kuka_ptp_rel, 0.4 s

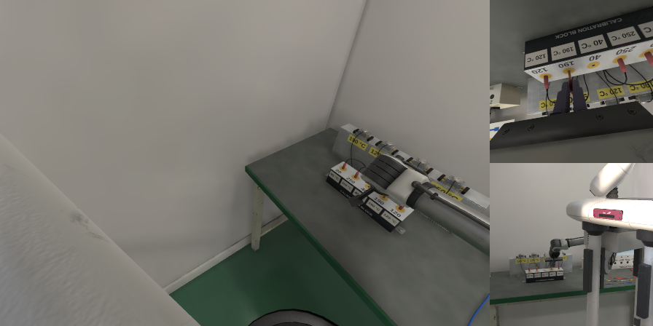R joints 65 100 -94 123 52 -76 89, 787 -87 111, 64 -26 -72, 39 92 1, 7. Torso joints 582. Base. Camera 238 46 578, 60 41 -69, 56 -83 0

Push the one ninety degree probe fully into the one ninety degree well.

PTP_REL {A1 -0.58, A2 -0.92, A3 -2.66, A4 -0.03, A5 -2.51, A6 0.88, A7 1.60}
GRIP(0.0)
